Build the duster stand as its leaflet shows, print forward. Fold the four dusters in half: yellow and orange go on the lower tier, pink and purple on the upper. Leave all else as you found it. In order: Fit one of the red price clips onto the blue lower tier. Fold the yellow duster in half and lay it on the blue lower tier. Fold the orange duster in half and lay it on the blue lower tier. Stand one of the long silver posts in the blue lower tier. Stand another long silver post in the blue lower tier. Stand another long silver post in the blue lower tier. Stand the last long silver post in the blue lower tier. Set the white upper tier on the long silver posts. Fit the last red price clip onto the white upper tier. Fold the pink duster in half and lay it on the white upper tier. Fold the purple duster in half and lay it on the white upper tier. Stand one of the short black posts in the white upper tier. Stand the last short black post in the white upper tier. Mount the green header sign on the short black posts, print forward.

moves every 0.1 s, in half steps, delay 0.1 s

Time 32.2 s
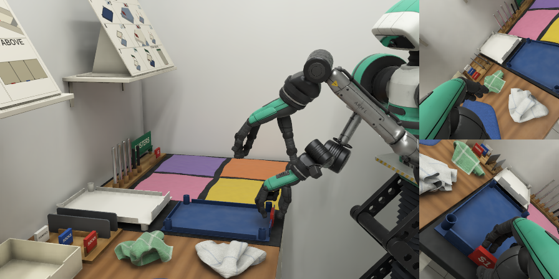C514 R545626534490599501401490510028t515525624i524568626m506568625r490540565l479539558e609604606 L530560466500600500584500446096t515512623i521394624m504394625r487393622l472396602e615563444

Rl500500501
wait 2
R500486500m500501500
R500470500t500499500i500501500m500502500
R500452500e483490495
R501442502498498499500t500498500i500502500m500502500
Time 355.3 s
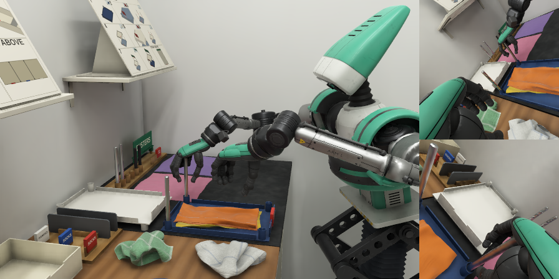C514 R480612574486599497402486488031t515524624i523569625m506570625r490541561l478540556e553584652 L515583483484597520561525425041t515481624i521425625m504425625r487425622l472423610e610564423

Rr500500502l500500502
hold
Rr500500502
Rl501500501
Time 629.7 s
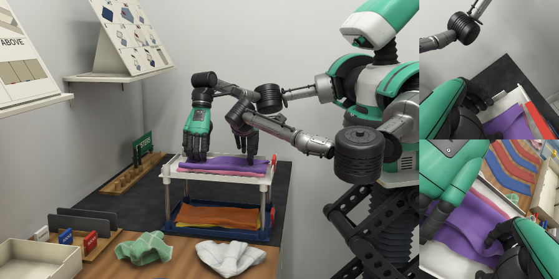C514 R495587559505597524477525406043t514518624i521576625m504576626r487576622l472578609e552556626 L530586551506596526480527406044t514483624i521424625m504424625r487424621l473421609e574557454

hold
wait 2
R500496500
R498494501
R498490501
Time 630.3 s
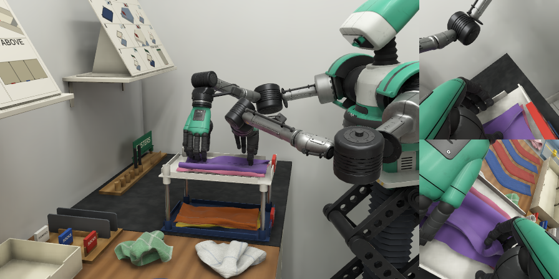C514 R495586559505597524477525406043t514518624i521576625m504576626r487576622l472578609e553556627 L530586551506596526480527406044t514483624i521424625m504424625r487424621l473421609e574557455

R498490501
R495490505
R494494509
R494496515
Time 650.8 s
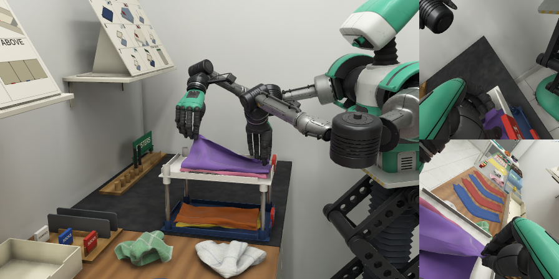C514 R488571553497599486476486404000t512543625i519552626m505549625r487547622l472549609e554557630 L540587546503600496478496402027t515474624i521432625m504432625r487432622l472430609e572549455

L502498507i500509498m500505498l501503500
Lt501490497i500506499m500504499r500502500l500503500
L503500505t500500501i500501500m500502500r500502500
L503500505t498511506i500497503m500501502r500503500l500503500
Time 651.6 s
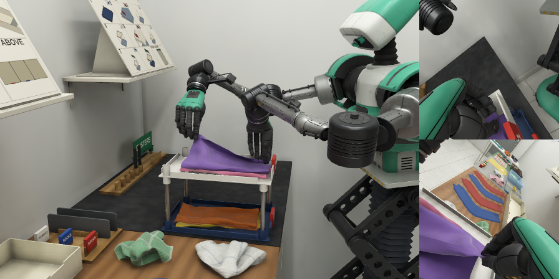C514 R488571553497599486476486404000t512543625i519552626m505549625r487547622l472549609e554557630 L540587549503600496478496403010t515465624i521439625m504439625r487442622l472440609e571549456

L503498505t500495500i500505500m500505500r500506500l500505500
Lt500495500i500505500m500505500r500506500l500505500
Lt500494500i500505500m500505500r500506500l500506500
Lt500494500i500506500m500505500l501505500
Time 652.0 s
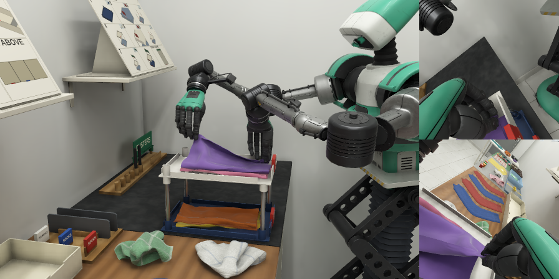C514 R488571553497599486476486404000t512543625i519552626m505549625r487547622l472549609e554557630 L541587550503600496478496403000t515460625i521445626m504446625r487449622l472446609e571549456

Lt500494499i500507499m500505500
Li500505498m500502499
Lt500485496i499510497m500505498
Lt502478492i499512495m500507497
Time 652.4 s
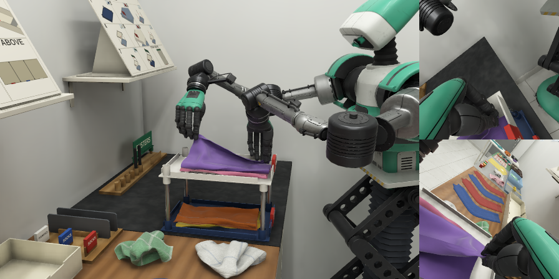C514 R488571553497599486476486404000t512543625i519552626m505549625r487547622l472549609e554557630 L541587550503600496478496403000t515459626i521449626m504449626r487453622l473451609e571549456

Lt503474490i498513495m501508497
Lm501508496
hold
hold
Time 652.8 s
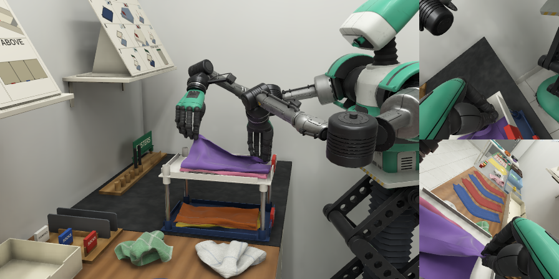C514 R488571553497599486476486404000t512543625i519552626m505549625r487547622l472549609e554557630 L541587550503600496478496403000t513452624i520449626m504450626r487453622l473451609e571549456

L500498500
L500494500
L500488500
L501486498
L501484498
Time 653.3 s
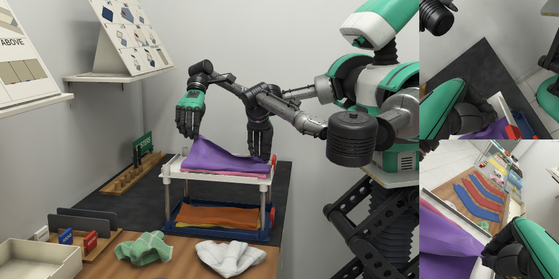C514 R488571553497599486476486404000t512543625i519552626m505549625r487547622l472549609e554557630 L541586550503600496478496403000t512452624i519448626m503450626r487453622l473451609e570549456

L499480496
L499478489
L498476485
L498476483
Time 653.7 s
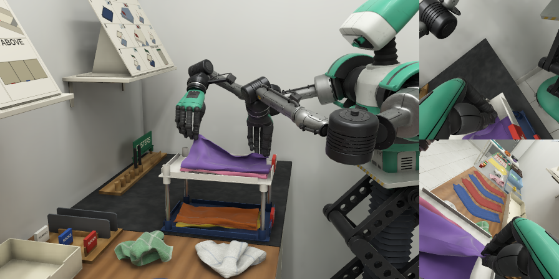C514 R488571553497599486476486404000t512543625i519552626m505549625r487547622l472549609e554557630 L541582548503600496478496403000t512452624i519448626m503450626r487453622l473451609e571547456

L497478481498500499500
L499478481498500501500
L498478483495500503500
L500478485493500504500
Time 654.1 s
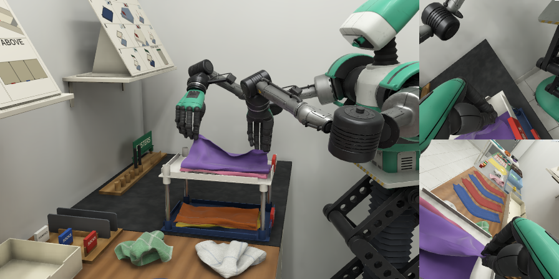C514 R488571553497599486476486404000t512543625i519552626m505549625r487547622l472549609e554557630 L540577545502600495478496403000t512452624i519448626m503450626r487453622l473451609e572546454

L499478487493498504500
L501480490493498504500
L501482490493500504500
L502486492493500502500
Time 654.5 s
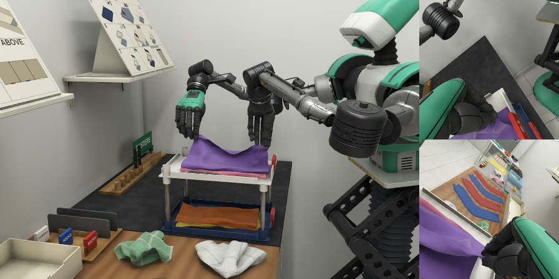C514 R488571553497599486476486404000t512543625i519552626m505549625r487547622l472549609e554557630 L540573542499600490479490403000t512452624i519448626m503450626r487453622l473451609e572543453

L502488494495500503500e501484498
L501492496
L501494498498500501500
L500496500
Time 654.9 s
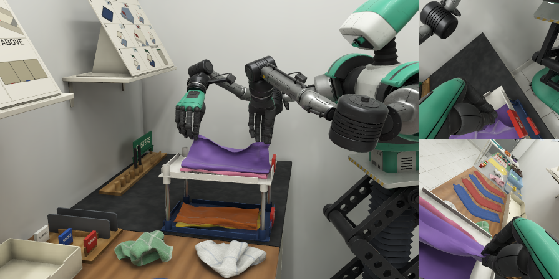C514 R488571553497599486476486404000t512543625i519552626m505549625r487547622l472549609e554557630 L540571540497599487479486403000t512452624i519448626m503450626r487453622l473451609e572540453

L500498500
hold
hold
R501498498 L501498498
R499496496t504520492i501487495 L499496496t505482493i501514495
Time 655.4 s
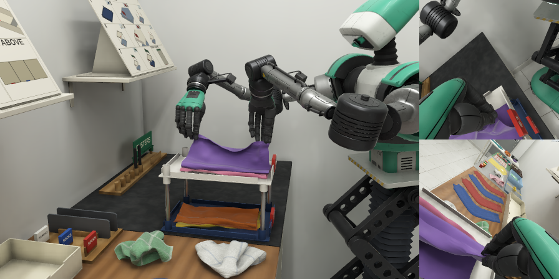C514 R488571553497599486476486404000t512543625i519552626m505549625r487547622l472549609e554557630 L540570540497599486480486403000t512452624i519448626m503450626r487453622l473451609e572540453

R496492493t504519493m500497498 L500492494t505483493i501513495m501506497
R496490491502500501500t504518493 L498490491502500501500t504483494
R495488488i499488495 L499488489t504484494
R493488488502500499500t503517494 L500488485
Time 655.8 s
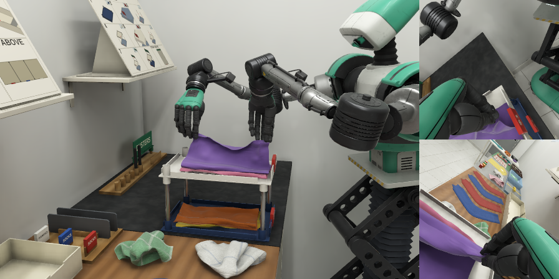C514 R488570551497599487476487404000t513543625i521552626m504550625r487547622l472549609e553556628 L540569539497599486480486403000t513453624i522450625m503451626r487453622l473451609e572539453

R491486485i499488496m500497499 L498486483502498499500
R493484481502500501500 L497484481t504484494i498510496
R491484481502500501500t503516494 L497484481
R491486479502500501500 L497484481502502501500
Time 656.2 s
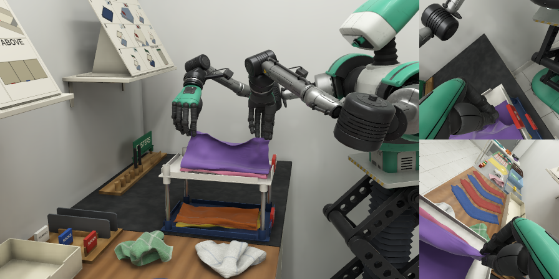C514 R486567548498599488476488404000t513544625i522552626m504550625r487547622l472549609e551553624 L539566535498599488480488403000t513453624i522450625m503451626r487453622l473451609e574539451

R491486481502500501500 L497486479
R491488479502500501500 L497488479502500499500
R491488479502500501500 L497490479t504485494
R494490478502500501500 L497490479
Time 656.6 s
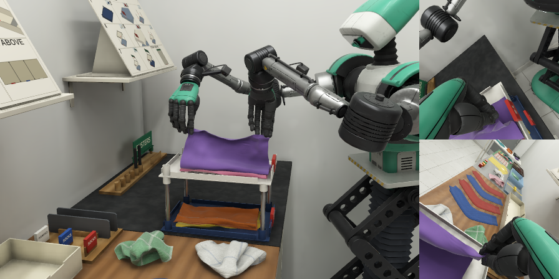C514 R484565544498599490477489403000t513544625i523552626m504550625r487547622l472549609e550549619 L539563531498599489480489403000t512453624i521450625m503451626r487453622l473451609e576539449

R494488478502500501500 L495490478502500501500
R492488477502500499500 L495490478
R492490477 L496492476502500499500
R492492475502500501500 L496492476
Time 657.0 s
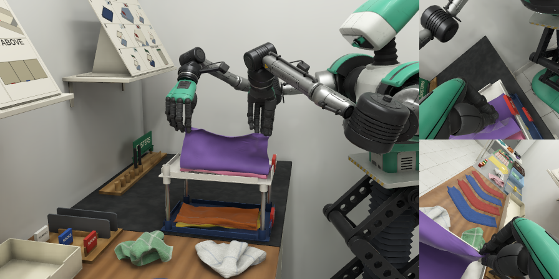C514 R483563539498600491477491403000t514544625i523552626m504550625r487547622l472549609e549546613 L538561527498600490480490403000t512453624i521450625m503451626r487453622l473451609e579539446

R494494478 L495492478
R495492480502502501500 L497494481502500501500
R495494486 L498496485
R495494488502500501500 L499496489
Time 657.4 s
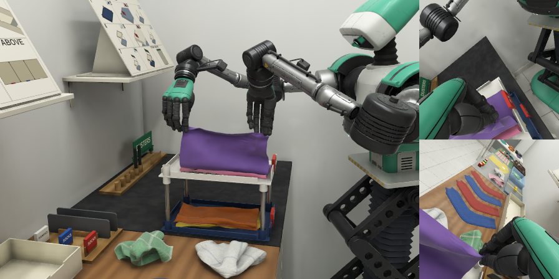C514 R481561535499600493476492403000t514544625i523552626m504550625r487547622l472549609e549542607 L537560522498600492480492402000t512453624i521450625m503451626r487453622l473451609e581539444

R496496491 L498496491
R498498491 L498498493
hold
hold
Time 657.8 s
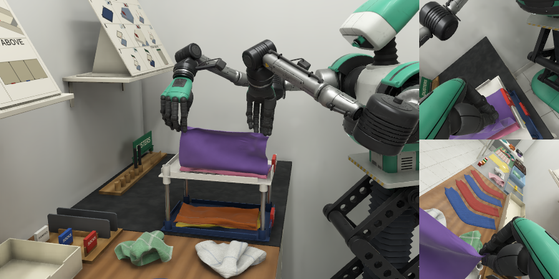C514 R480561533499600493476493403000t514544625i523552626m504550625r487547622l472549609e549540604 L537560520498600492480492402000t512453624i521450625m503451626r487453622l473451609e582539444

hold
hold
R500500500 L501498498e502492499
R500502500
R501504498498500499500 L501498496
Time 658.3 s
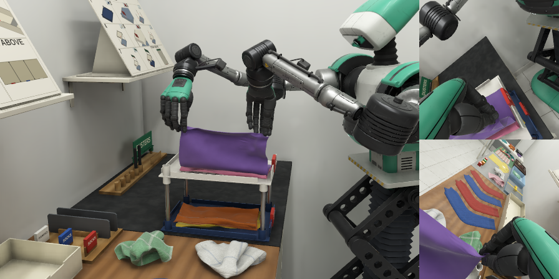C514 R480561532498600493476493403000t514544625i523552626m504550625r487547622l472549609e549540604 L537560520498600492480492402000t512453624i521450625m503451626r487453622l473451609e582539444

R501506498 L502502494498500499500
R499506498496500501500 L500500494496500501500
R499508498496500501500 L498500493496500501500
R499510498496500501500 L500498492496500501500
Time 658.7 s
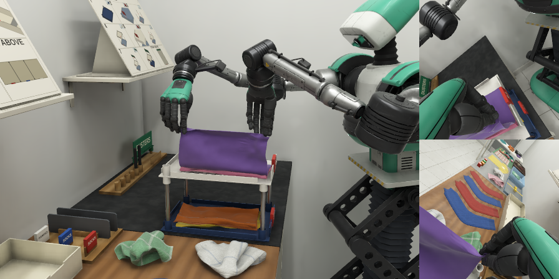C514 R480562532498600492476492403000t514544625i523552626m504550625r487547622l472549609e549541604 L537560519498600491480491402000t512453624i521451625m503451626r487453622l473451609e582538443

R499508498496500501500 L500498492
R497510497 L500498492496500501500
R499510498498500501500 L498500491
R499508498498500501500 L500500494496500501500
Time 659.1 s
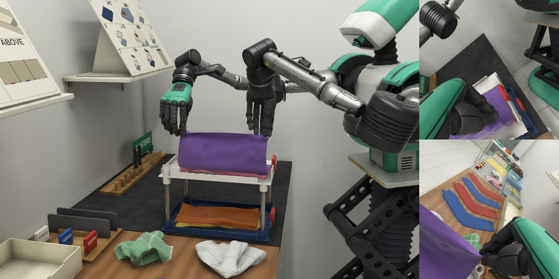C514 R480564531498599489476489403000t514544625i523552626m504550625r487547622l472549609e549543605 L536559517498599488480488403000t512453624i521451625m503451626r487453622l473451609e582538443

R498506499496500501500 L500498494
L501498496
R500502500 L501498496
hold
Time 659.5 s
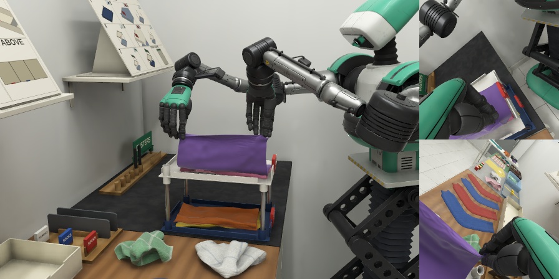C514 R479565531497599487477487404000t514544625i523552626m504550625r487547622l472549609e549545605 L536559515497599486480486403000t512453624i521451625m503451626r487453622l473451609e583537443

hold
R500500500 L500500500
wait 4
R501500502498500499500 L501498502498500501500
R501500504498500501500 L502498507496500501500
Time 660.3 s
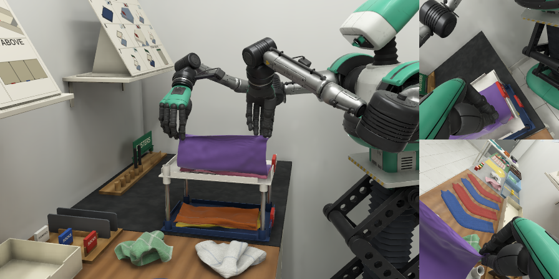C514 R479566531497599487477487404000t514544625i523552626m504550625r487547622l472549609e549545605 L536559515497599486480486403000t512453624i521451625m503451626r487453622l473451609e583537443

R500500508496500501500i497489496 L501500511496500501500
R501500511494500500500 L503500513494500500500
R503500513493500502500 L502500515493500502500
R504502516491500502500 L504500518491500504500
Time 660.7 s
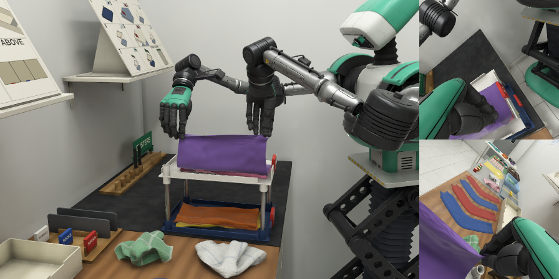C514 R479566532497599484477484404000t513543625i521552626m504550625r487547622l472549609e549547608 L536559517497598483480483404000t512453624i521451625m503451626r487453622l473451609e581537444

R504502518489500501500 L506500522489500503500
R503502521489500503500 L505502526489500503500
R505502522489500503500i499489496 L505504528487500503500
R505504522487500503500 L507504529487500503500
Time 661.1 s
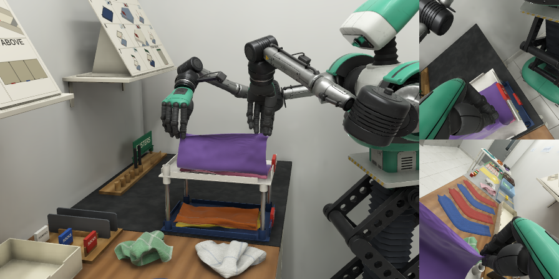C514 R480566535495597477477477406000t513543625i521552626m504550625r487547622l472549609e550552614 L537560521495597476481475405000t512453624i521451625m503450626r487453622l473451609e578535447

R505504522487500503500e508522533 L507504529487500503500
R505506522487498503500 L507508529489500503500
R504508524489498503500 L507510529489500503500
R506508524489500501500 L507510529489500503500
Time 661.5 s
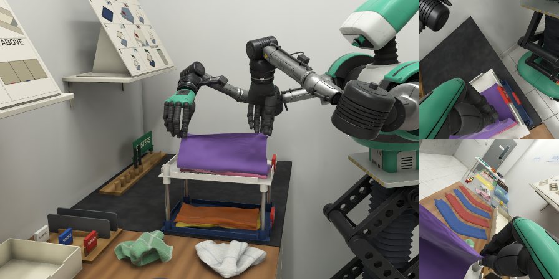C514 R480567539493595469477468408000t513543625i521551626m504550625r487547622l472549609e552557620 L538561527493594467481466408000t512453624i521451625m503450626r487453622l473451609e573533453

R505508522489500501500 L507510529487500503500
R505508522487500503500 L507512529487500503500e480486530
R505510522487500503500 L507514529487500503500
R505514522487500503500 L505516528489500503500
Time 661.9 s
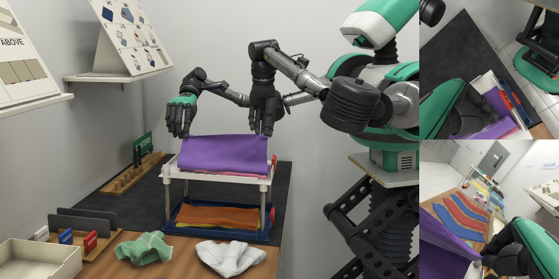C514 R481569544491592461478460411000t513543625i521551626m504550625r487547622l472549609e554562625 L539563532491591459482458411000t512453624i521451625m503450626r487453622l473451609e568532458

R505514522487500503500 L505518528489500503500
R505516520489500503500 L505522526489500503500
R503516519489500501500 L506524524487500503500
R503518519489500501500 L506524524487502503500
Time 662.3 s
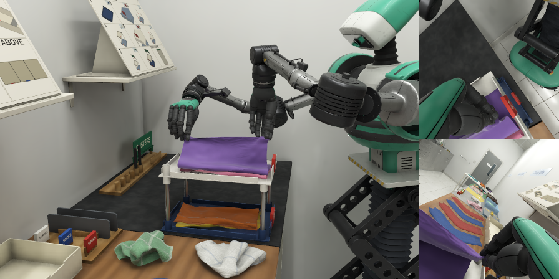C514 R482571548489588453479452415000t513543625i521551626m504550625r487547622l472549609e558568630 L540567538489586451483450415000t512453624i521451625m503450626r487453622l473451609e564530465

R503520519487498503500 L506526522489502503500
R505522520487498503500 L505528522489500503500
R504524518487500503500 L503530519489500503500
R504524518489500503500 L503530519489500503500
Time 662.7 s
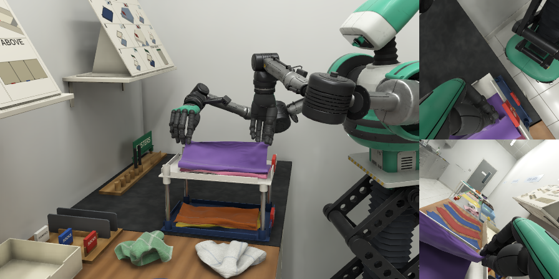C514 R483575552488583445480444419000t513543625i521551626m504550625r487547622l472549609e562574632 L541572542488581443484442420000t512453624i521451625m503450626r487453622l473451609e561531471

R502524515489500501500 L504530516489500503500
R503522513491500502500 L505528514491500504500
R502520509491500502500 L503524511493500502500
R502516509493498502500 L502518509495500503500e495496517
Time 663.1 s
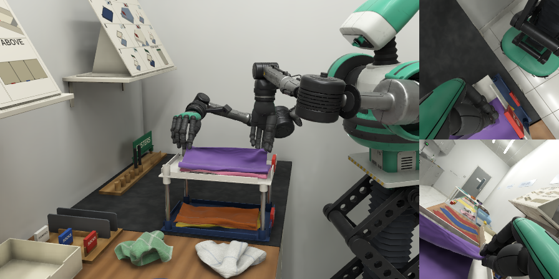C514 R483580555486578439481438424000t513543625i521551626m504550625r487547622l472549609e565579633 L541578545486576437485435425000t512453624i521451625m503450626r487453622l473451609e559532477

R500514506496498501500 L501514504496500501500
R501510504498500501500 L501510504
R502506501498500499500 L501506502498500499500
hold
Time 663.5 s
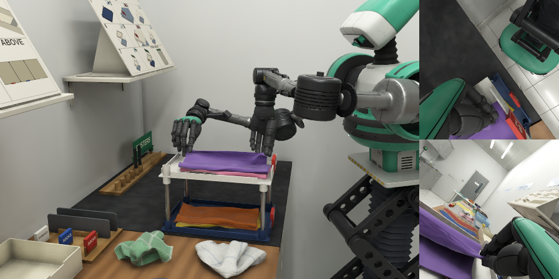C514 R483583557486576436482435426000t513543625i521551626m504550625r487547622l472549609e567581633 L541582547486574435485433427000t512453624i521451625m503450626r487453622l473451609e558532480

hold
hold
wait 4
L499498502502500501500
L499496502504500499500t504485495
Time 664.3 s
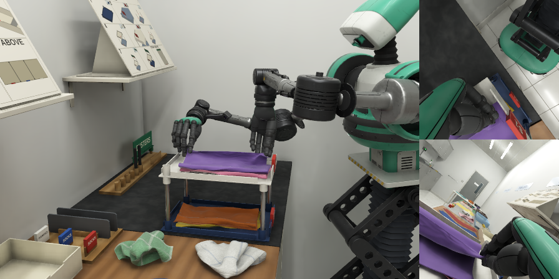C514 R483584556486576436482435427000t513543625i521551626m504550625r487547622l472549609e567581633 L541582547486574434485433428000t512453624i521451625m503450626r487453622l473451609e558532480

L501492504507500498500t504491497i499506498m501503498r500498500l499498500
L500488506509500498500t503497499i500503499m501502498l500498500
L498486508511500499500t503508500i500495500m500495499r500493499l500493500
L496486507513500497500t503503500i500499500m500500499r500498500l500498500
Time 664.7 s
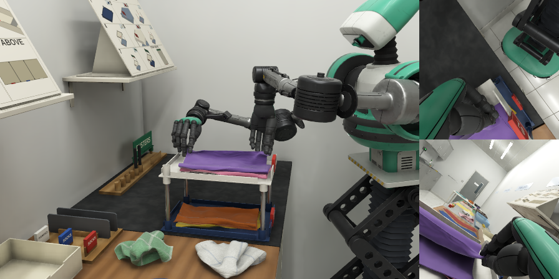C514 R483584556486576436482435427000t513543625i521551626m504550625r487547622l472549609e567581633 L541580548486577438485437424000t513454624i521450626m504450626r487451622l472449609e558532479

L495488505518500496500t502507500i500495500m500495500r500494500l500495500
L494488500522500494500t503502500i500496500m500499499r500498500l500498500
L494488498527500493500t503507500i500490500m500493500r500492500l501494500
L492488498526500495500t502501500i500493501m500499500r500499500l500499500
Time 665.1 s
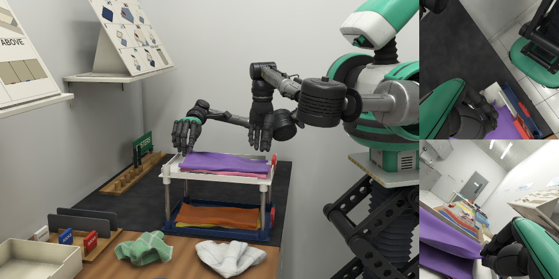C514 R483584557486576436482435427000t513543625i521551626m504550625r487547622l472549609e567581633 L540578549489586449483448416000t513460624i521450626m504446625r487446621l473444609e559534475

L492490498526500495500t501506500i500492499m500495500r500494500l500494500
L494492500524500494500t500502500i500497500m500499500r500499500l500498500
L494494500526500495500t500507500i500493499m500493500r500493500l500493500
L494496498527500493500t500502500i500498500m500498500r500498500l500498500
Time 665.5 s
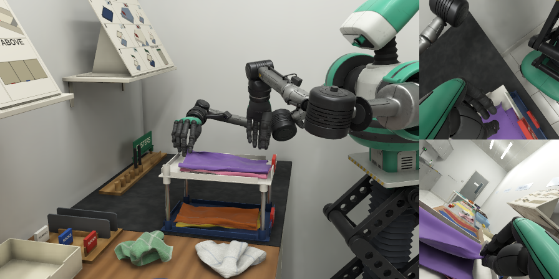C514 R483584556486576436482435427000t513543625i521551626m504550625r487547622l472549609e567581633 L539576550492594466481465408009t515465624i521441626m504441625r487441622l473439609e562538468

L493498494527498493500t500507500i500493500m500493500r500493500l500493500
L494498492524498494500t500502500i500498500m500498500r500498500l500497500
L494498490524500494500t500507500i500493500m500493500r500493500l500493500
L493500488526500495500t500502500i500498500m500498500r500498500l500498500e523518467
